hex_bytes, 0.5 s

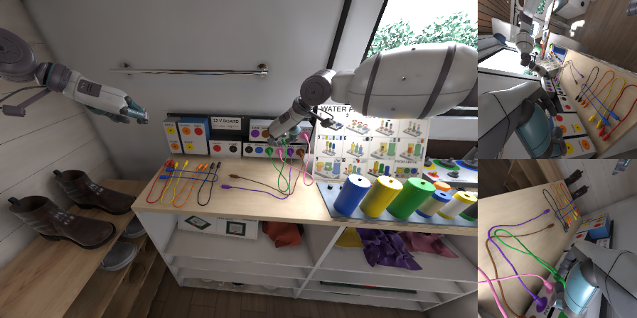R 186 327 571, 31 84 44, -95 30 10, 0, tips 24 44 132, 27 72 134, 8 56 79. L -336 200 492, 6 76 65, -100 0 9, 14, tips 24 -34 133, 26 -83 135, 8 -54 93. Base. Head 0 35. Camera 454, 0 58 81, 100 0 0

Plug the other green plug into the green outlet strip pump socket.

7AE5FD8938B78E2775FEC80A7DE8147FF80B80F800800800800800800800800800E15800800800800800800800800800800800800800800
